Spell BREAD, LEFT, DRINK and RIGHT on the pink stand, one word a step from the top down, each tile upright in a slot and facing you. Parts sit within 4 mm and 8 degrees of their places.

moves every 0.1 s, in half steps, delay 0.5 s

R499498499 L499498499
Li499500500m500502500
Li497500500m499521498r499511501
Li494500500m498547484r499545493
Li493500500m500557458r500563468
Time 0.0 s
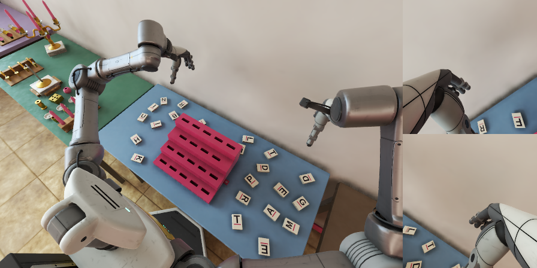C556 R588621332500600500558500582104t509490633i525612635m507613635r489613631e590619241 L479630410500600500442500418104t509510633i525388635m506387635r489387631e385622391

Lm501539455r501551444
Lm502516469r502522451
Lr501504475
Lm500501493r500500492
Lm500500495r500500498
Ri499500500m500498500
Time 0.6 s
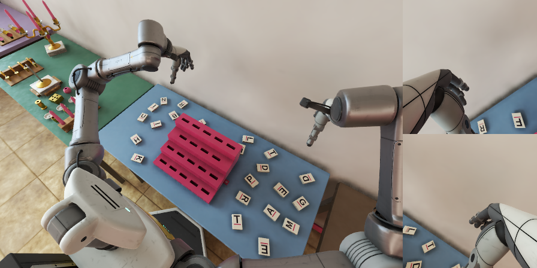C556 R588621332500600500558500582104t509490633i525612635m507613635r489613631e590619242 L479630410500600500442500418081t509510633i519388634m505437616r487435621e386622391

Ri497500500m499479498r500489501
Ri494500500m498453484r499455493
Ri493500499m500443458r499437468
Rm501460455r500449443
Rm502484469r500478451
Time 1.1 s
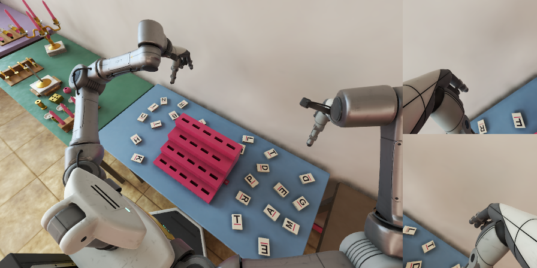C556 R588621332500600500558500582104t509490633i525612635m507613635r489613631e590619242 L479630410500600500442500418073t509510633i517389635m506453581r489457572e386622391

Rr501496478
Rm500499493r501500493
Rm500500495
R497496497 L497496497
R497490497e500494503 L497490497e504494501
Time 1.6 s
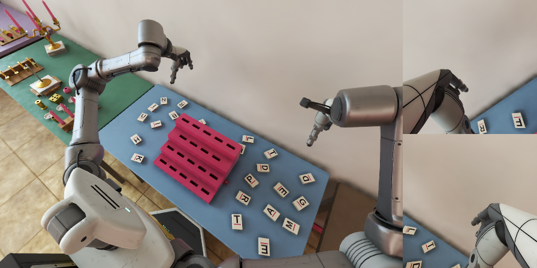C556 R588621332500600500558500582074t509490633i517612634m506548591r488544586e590619242 L479630410500600500442500418073t509510633i517389635m507453580r489457572e386622391

R499482499e500484503 L499482499e504486501
R499472499e501476504 L499472499e504476501
R497464497e501468504 L499466499e504468501
R497456497e501460504 L499456499e503460500
R499450499e500456506 L497450497e504456501
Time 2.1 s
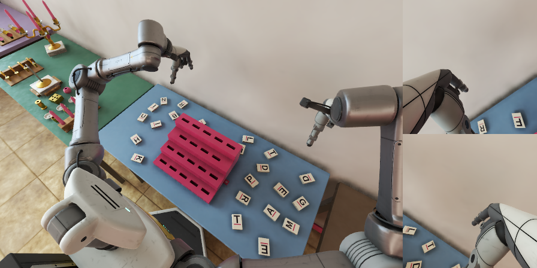C556 R588621332500600500558500582073t509490633i517612634m507547581r489543572e590619242 L479630410500600500442500418073t509510633i517389635m507453580r489457572e386622390

R499442499e497450509 L497442497e506452500
R499448499e499454507 L499448499e506456500
R499456499e500460506 L499456499e504460501
R497456500e500460506 L499456499e504460501
R497456500e499458504 L499456499e504460501
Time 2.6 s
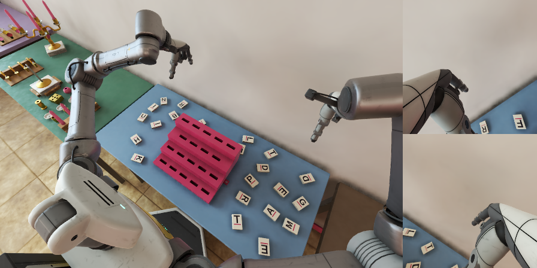C556 R588612331500600500558500582073t509490633i517612634m507547580r489543572e590609242 L479621410500600500442500418073t509510633i517389635m507453580r489457572e386612390

R497458497e500462503 L497458497e504462501
R497458497e501462504 L497458497e504462501
R497454497e500458506 L499454499e504458501
R499454499e500458506 L499456499e504458501
R499458499e500460503 L497458497e504462501
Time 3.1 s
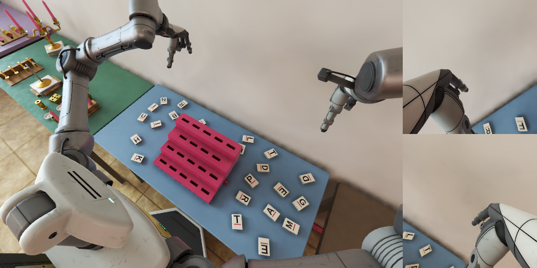C556 R588599332500600500558500582073t509490633i517612634m507547580r489543572e589597242 L479608410500600500442500418073t509510633i517389635m507453580r489457572e386600390

R499460499e500462503 L497458497e504462501
R497460497e501462504 L499460499e504462501
R497456497e501460504 L499456499e504460501
R499452499e500456506 L499454499e504458501
R499452499e500456506 L497452497e504458501
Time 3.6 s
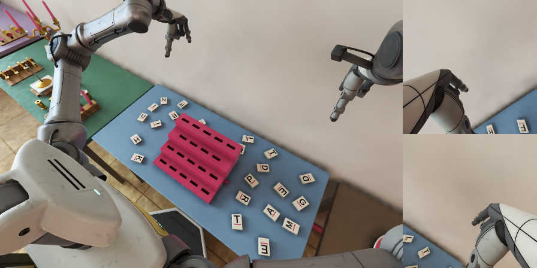C556 R588588332500600500558500582073t509490633i517612634m507547580r489543572e589586242 L479597410500600500442500418073t509510633i517389635m507453580r489457572e386589390

R497452497e500456506 L497454497e504458501
R497456497e501458504 L497456497e504458501
R499454499e500456506 L499454499e504456501
R499452499e500456506 L499452499e504456501
R497452497e500456506 L499452499e504456501
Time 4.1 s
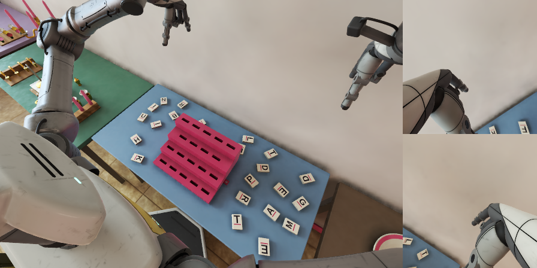C556 R588577332500600500558500582073t509490633i517612634m507547580r489543572e589575242 L479586410500600500442500418073t509510633i517389635m507453580r489457572e386578390

R497454497e500456503 L497454497e504458501
R497454497e499456504 L497452497e504458501
R497456497e500460506 L497456497e504460501
R499458499e501462504 L499460499e504462501
R499464499e503464503 L499466499e501464501
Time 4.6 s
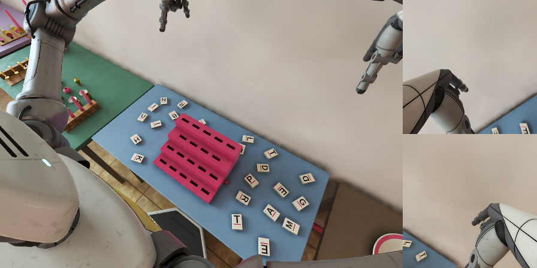C556 R588566332500600500558500582073t509490633i517612634m507547580r489543572e589565242 L479575410500600500442500418073t509510633i517389635m507453580r489457572e386568390

R499472499e501470501 L499472499e501470501
R497482497e500482503 L497480497e501482501
R497490497
hold
hold
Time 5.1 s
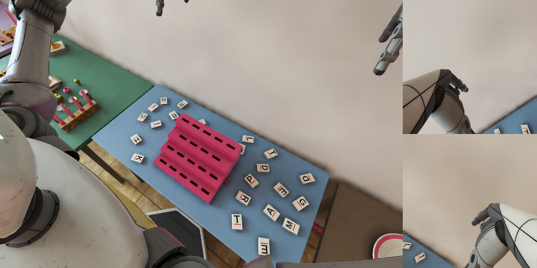C556 R588554332500600500558500582073t509490633i517612634m507547580r489543572e590552242 L479563410500600500442500418073t509510633i517389635m507453580r489457572e386555390

L499496499
hold
hold
hold
hold
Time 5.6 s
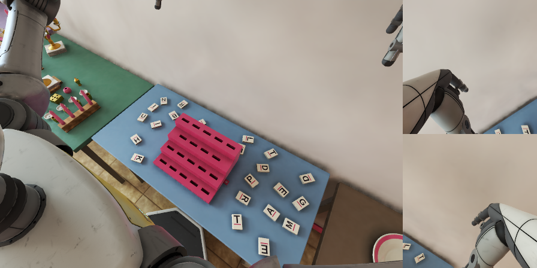C556 R588551332500600500558500582073t509490633i517612634m507547580r489543572e590549241 L479560410500600500442500418073t509510633i517389635m507453580r489457572e385552390

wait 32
R500514497503502503500t501505501i500491502 L499512501503498503500t501495501i500504501
R503534494506502508500t501509501i499488502 L499532504503496506500t501491501i499507501
R510570490507504510500t502511501i500486501 L501566507504494510500t502489500i500509500
R514600486507508513500t502510500i500489500 L501596510507494513500t502490500i500505499
R514616480506508511500t502509500i500490500 L499612513507496513500t502491500i500504498
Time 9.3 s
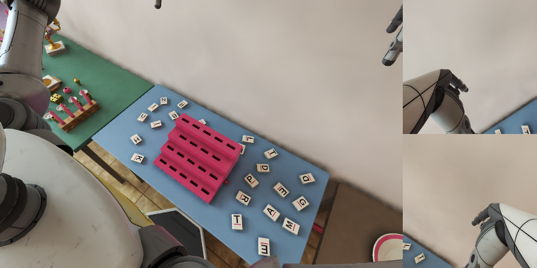C556 R588551332500600500558500582073t509490633i517612634m507547580r489543572e590549241 L479560410500600500442500418073t509510633i517389635m507453580r489457572e385552390

R513618476504508510500t502509500i500491500 L493614513506498511500t502490500i500505499
R508616472503508508500t502510500i500496500 L489612511506500508500t502490500i500507500
R507616470501508507500t501503500i500496500 L485612510506502508500t501496500e484552504
R504616470501508504500t500506499i500492499m500500499r500500499 L482612510504502507500t501497500i500505500e484550502
R504618470501508504500t500499500i500499500m500501500 L482614510504504507500i500504500e483552500
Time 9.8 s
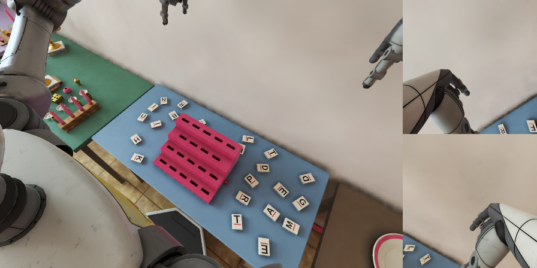C556 R590568330492600505561501579051t511504634i516594636m507547580r489543572e592557234 L479576413492600504446499416053t511496634i517401636m507453580r489457572e386557392

R503618472500508503500t500502500i500501500m500501500 L483616509504506507500i500504500
R503616472499508501500i500503500m500500501 L483612509504506507500t500495500i500506500m500500499r500500499
R500618475500506500500m500499500r500500501 L480614509503506506500t500502500i500501500m500500499r500500499
R500616477500506500500 L477612509504508504500i500501500m500499500
R498618479501506499500 L476614507504510504500t500501500i500499500m500500501r500500501e479554490
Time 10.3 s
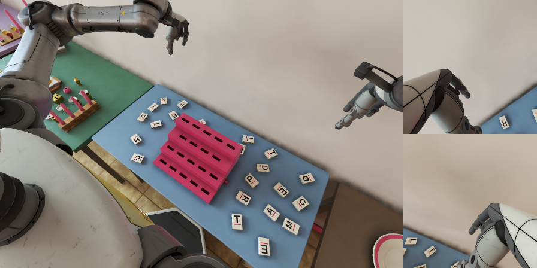C556 R593599323487599508567503575035t513514634i516583635m507547580r489543571e593569217 L476606416484598508445498416039t513486634i517410636m507453580r489457572e382571393

R496618482501506499500 L477612506503512503500e480552489
R494620483503508500500 L476612507503512503500e482554487
R494618486504508501500 L475610509504512501500e483552486
R494618486506508500500 L475612509506512500500
R494620486506510500500 L473612510506514500500
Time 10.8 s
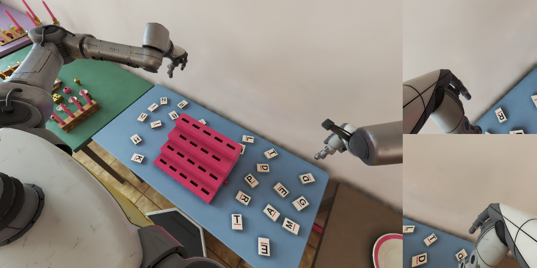C556 R594634316486599509571504570035t513515634i516586635m507547580r489543572e591580206 L471639419478597513439497421037t512487634i517414636m507453580r489457571e376588391

R496618484506510500500 L473612510506516500500
R494620483506510500500 L473612510508516500500
R494618483506510500500 L475610500511518500500e489560475
R496616482506510500500 L477608489513520501500e490560473
R497606483506508500500 L483598480510516501500e496560473
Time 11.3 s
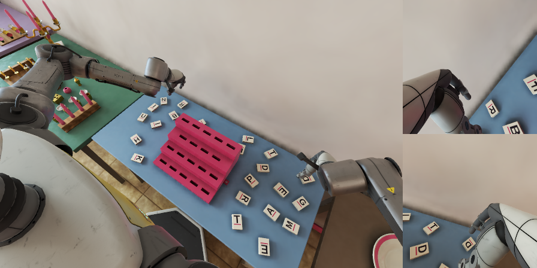C556 R593666313486598513576502565035t513515634i516586635m507547580r489543572e589595204 L465669422478596519430498428036t513485634i517414636m507453581r489457572e370602387

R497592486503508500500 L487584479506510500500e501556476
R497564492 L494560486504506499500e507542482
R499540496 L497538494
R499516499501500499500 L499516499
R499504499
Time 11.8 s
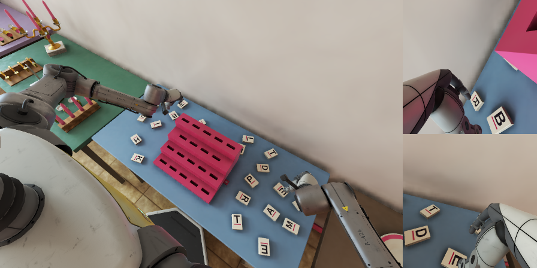C556 R592697309486597519581500558035t513515634i516586635m507547580r489543572e584614203 L459698422480593530420502440036t513485634i517414636m507453581r489457572e367618380

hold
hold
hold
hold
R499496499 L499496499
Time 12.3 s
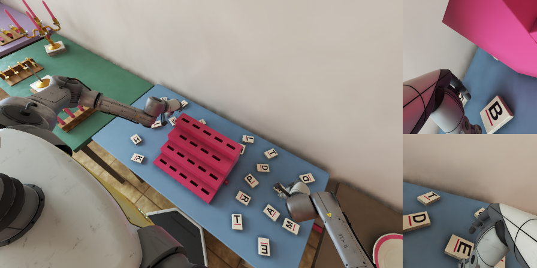C556 R592707308487597520582499557035t513515634i516586635m507547580r489543572e582620204 L458707420481593533418504442036t513485634i517414636m507453581r489457572e367624377

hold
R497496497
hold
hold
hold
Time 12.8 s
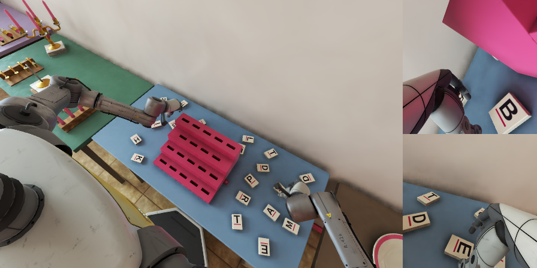C556 R592707308487597520582499557035t513515634i516586635m507547580r489543572e582620204 L458707420481593533418504442036t513485634i517414636m507453581r489457572e367624377

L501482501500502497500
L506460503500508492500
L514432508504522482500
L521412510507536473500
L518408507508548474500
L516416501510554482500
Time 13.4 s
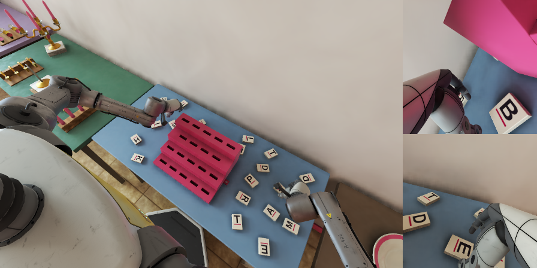C556 R592707308487597520582499557035t513515634i516586635m507547580r489543572e582620204 L458707420482593532418504442036t513485634i517414636m507453581r489457572e367623377

L510428499511558489500
L507438496513560493500
L503450491513560499500
L497458489511560503500
L496466487510560507500
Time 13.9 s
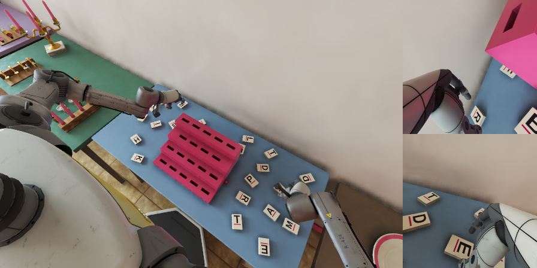C556 R592707308487597520582499557035t513515634i516586635m507547580r489543572e582620204 L464688422508592539407521468036t513485634i517414636m507453581r489457572e356612377

L493472487510560510500
L491478486509558511500e530450524
L490484485507558513500
L490492485507558516500
L491496486507558516500
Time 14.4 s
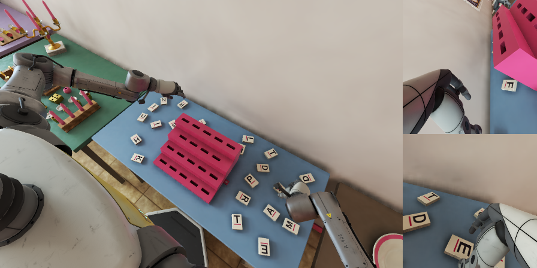C556 R592707308487597520582499557035t513515634i516586635m507547580r489543572e582620204 L466674420530587538405523522036t513485634i517414636m507453581r489457572e355597381

L491502483507558516500
L490506485507560516500
L490510485506560517500
L490514485504558518500
L493518484504558518500
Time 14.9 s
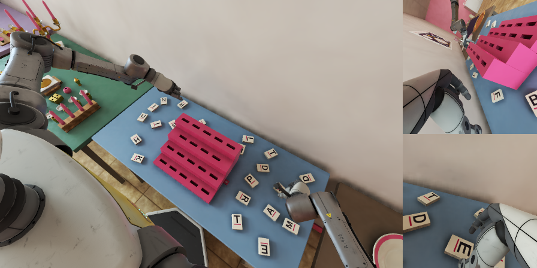C556 R592707308487597520582499557035t513515634i516586635m507547580r489543572e582620204 L465670416539588528428510568036t513485634i517414636m507453581r489457572e363587387

L493522484506558517500
L493526484506558517500
L493528484504558518500
L494532486504558518500
L494538486504558518500
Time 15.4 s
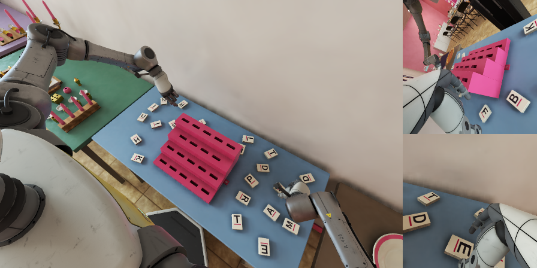C556 R592707308487597520582499557035t513515634i516586635m507547580r489543572e582620204 L463672412538591514467499594036t513485634i517414636m507453581r489457572e374585391

L494542486503560517500e591518502
L494548486503558517500e592520498
L496556487503558517500
R497498500 L496564487503558517500
L497572489503552514500
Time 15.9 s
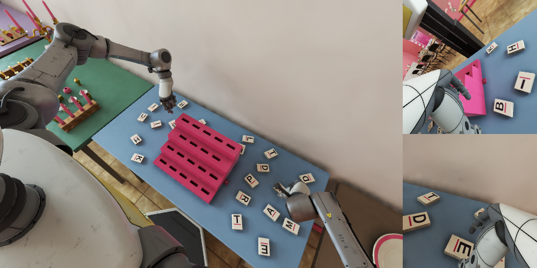C556 R592707308487597520582499557035t513515634i516586635m507547580r489543572e582620204 L461680408528596501519494598036t513485634i517414636m507453581r489457572e392587394

L499576490503542511500
L499564493503528508500
L499542496
L496520499501504501500
hold
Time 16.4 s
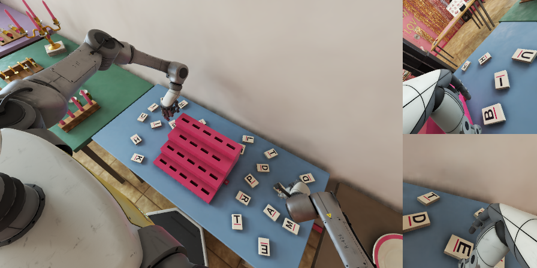C556 R592707308487597520583499557035t513515634i516586635m507547580r489543572e582620204 L459693405512599491566498575036t513485634i517414636m507453581r489457572e413594394

hold
hold
L499500499t501497500i500502500
L497504497t500495500i500505500m500500499r500500499
L496508496t500499500i500501500
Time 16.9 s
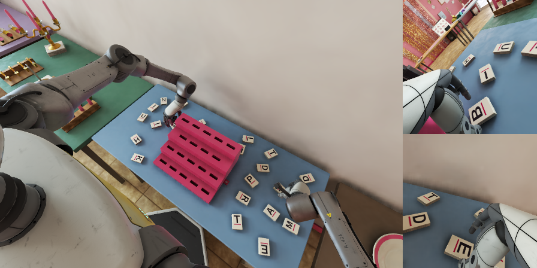C556 R592707308487597520582499557035t513515634i516586635m507547580r489543572e582620204 L459707403504599490581502559036t513485634i517414636m507453581r489457572e423603390

L497510497t500499500i500502500
L497510497i500499500
R499498499 L497510497
L496510496
L497510497
L497510497
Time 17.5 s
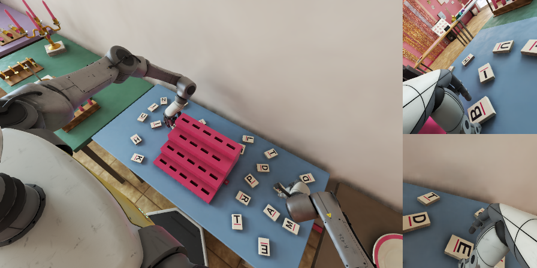C556 R592707308487597520582499557035t513515634i516586635m507547580r489543572e582620204 L458708403504599490581502559031t513482634i517417636m507453580r489457571e424604389

L499510499
L499510499
L496498499t500501500
L496498499
hold
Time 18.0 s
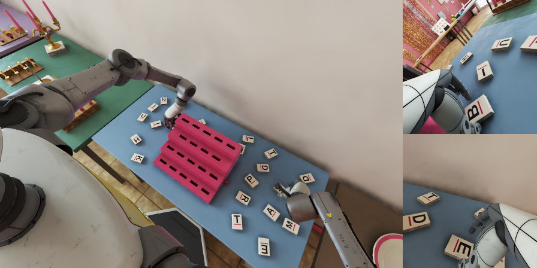C556 R592707308487597520582499557035t513515634i516586635m507547580r489543572e582620204 L458712403504599490581502559031t513482634i517416636m507453580r489457571e424607388

hold
hold
hold
Lt500498501i499503500
L499500499t501495501i500507500
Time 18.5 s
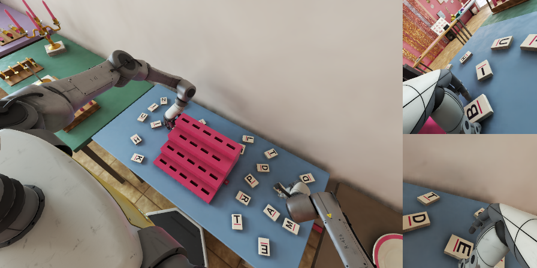C556 R592707308487597520582499557035t513515634i516586635m507547580r489543572e582620204 L458712403505599491581502559031t513481634i517416636m507453580r489457571e424607388

Lt501491500i500506500
Lt501495500i500506500
L496502499t501495500i500506500m500500501
Lt501495500
L496496499t500495499i500505499
L496488499t501488497i501510497m500500497r500500498
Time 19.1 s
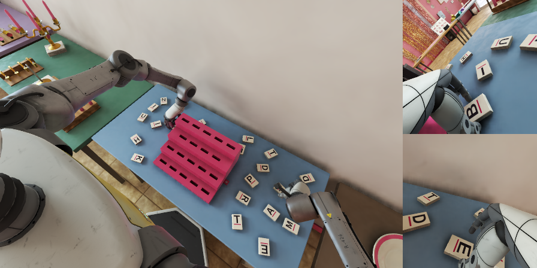C556 R592707308487597520582499557035t513515634i516586635m507547580r489543572e582620204 L459712403505599491581502559025t514479635i516422636m507453580r489457571e424607388

L497474500500498497500t501483496i502516496r500500497
L494460500500494492500t501483496i502516496m500500496r500500497
L487442504497484477500t501483496i502517496m500500497r500500497
L483428506496474462500t501483496m500500497r500500497
L482428507494470452500t501483496m500500497r500500497
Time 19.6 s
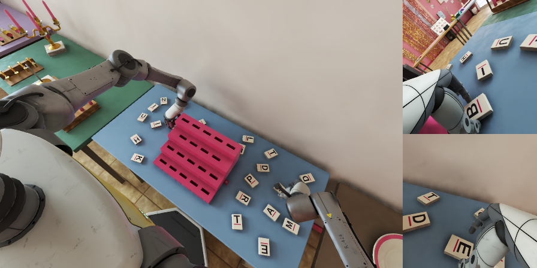C556 R592707308487597520582499557035t513515634i516586635m507547580r489543572e582620204 L458712403504599491581502559022t514477635i516424636m507453580r489457571e424607388

L480438506493470448500t501483496m500500497r500499497
L482446504490472448500t501483496m500500497r500499497
L482450502490472448500t501483496m500500497r500499497
L483452497490472448500t501484496m500500497r500499498
L483456497487472448500t501484496m500499497r500499498
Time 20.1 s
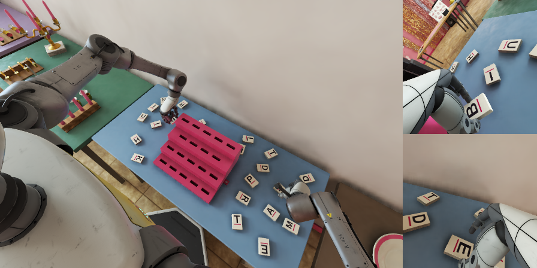C556 R592707308487597520582499557035t513515634i516586635m507547580r489543572e582620204 L457697404529595492569485571020t514475634i516425635m507453574r489457565e402594394

L483458494487474448500t501484496r500498499
L483460492487472448500t501483496m500499499
L484462487486472446500t501483496
L484464485486472446500t501483496e425528454
L489466480487470448500t500483496e430532451
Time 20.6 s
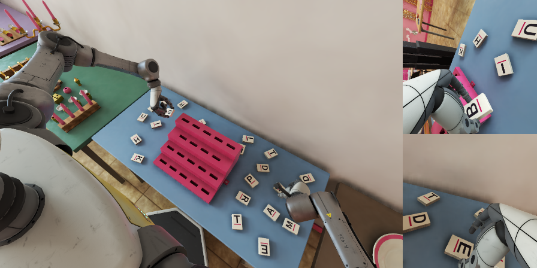C556 R592707308487597520582499557035t513515634i516586635m507547580r489543572e582620204 L455684404566575497541468586020t514475634i516425635m507453569r489455561e376591391

L491470477487468451500t500483496
L496474473486466452500t500484496
L500478469487462453500t500484496
L510482462487458456500t500483496
L520486457487456459500t500483496
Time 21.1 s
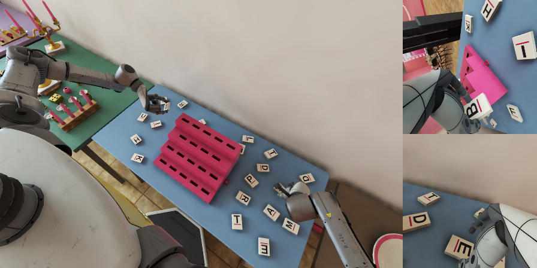C556 R592707308487597520582499557035t513515634i516586635m507547580r489543572e582620204 L453672402592539509503469595021t514475634i516425635m507452568r489453560e352596380

L535492450490452465500t500483496
L551496443491450469500t500483496
L562500443494450477500t500483496
L570502449494454486500t500483496
L569506459496462493500t500483496
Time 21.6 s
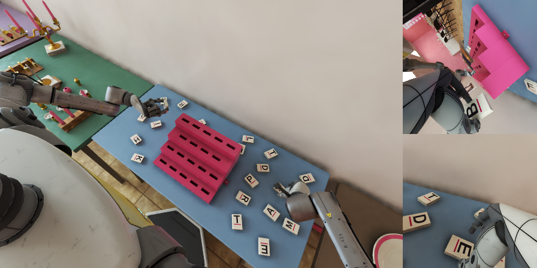C556 R592707308487597520582499557035t513515634i516586635m507547580r489543572e582620204 L455664395591501541459490591021t514475634i516425635m507452568r489453561e335613360

L563510470499470496500t500483496
L547514484499480499500t500483496
L530516493500488500500t500483496
L514512497t500483496i503517495
Lt500483496
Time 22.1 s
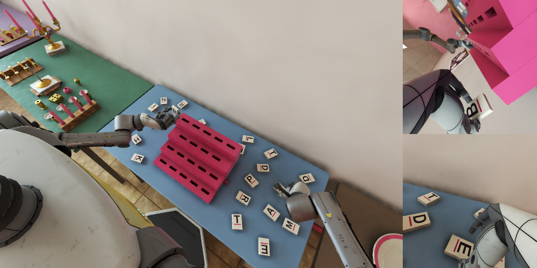C556 R592707308487597520582499557035t513515634i516586635m507547580r489543572e582620204 L469664385569490572428504570021t514475634i516425635m507452568r489453561e337645333

Lt499483496
Lt500483496
Lt500483496
Lt500483496
L496500499t500483496
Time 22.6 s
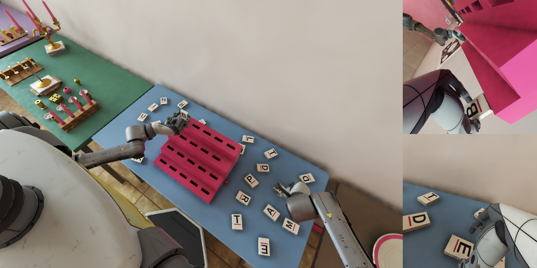C556 R592707308487597520582499557035t513515634i516586635m507547580r489543572e582620204 L478667382559489580420504560021t514476634i517425635m507452568r489453561e352663314

Lt500483496
Lt500483496
Lt500483496
Lt500483497
Lt500483497
L499500501499500499500t500483496i501516496
L499502501494500497500t500482496
L500504500t500482496
L500504500t500483496
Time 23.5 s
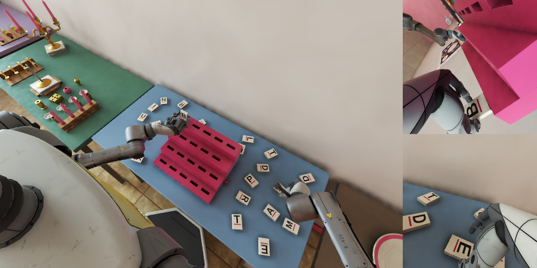C556 R592707308487597520582499557035t513515634i516586635m507547580r489543572e582620204 L478667382559490580420504560021t514476634i517425635m507452568r489453561e352663314

L497506500t500483496
L497510500t500483496
L499514499t500483496
L499516499t500483496
L497514500t500483496
